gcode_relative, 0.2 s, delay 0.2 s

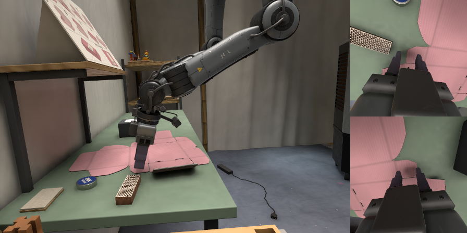R 439 -147 40, 25 10 -96, 6 -99 -9, 40. L 429 170 41, 26 -9 -96, 1 -100 9, 41. Base. Camera 396 766 268, -13 -98 -17, -99 14 -6

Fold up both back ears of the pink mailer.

T1 G91 G1 X-1.0 Y-0.7 Z-6.1
T2 G91 G1 X0.0 Y0.3 Z-5.1 A0.0 B0.0 C0.0 S40.3
